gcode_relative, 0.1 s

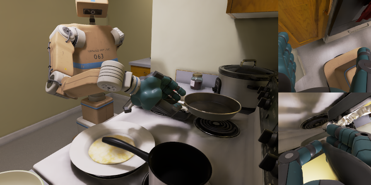R 722 -256 1042, 47 75 -46, -67 64 37, 9, tips 0 -20 179, 43 15 183, 14 15 183, -14 15 183, -43 15 183. L 274 255 676, 59 -34 -73, -40 -91 11, 156, tips 0 97 180, 43 -93 183, 14 -93 183, -14 -93 183, -43 -93 183. Camera 923 -799 1288, -52 78 -34, 83 56 1

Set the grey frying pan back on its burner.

T1 G91 G1 X13.0 Y7.7 Z-7.2 A-0.1 B0.5 C0.1 S0.0
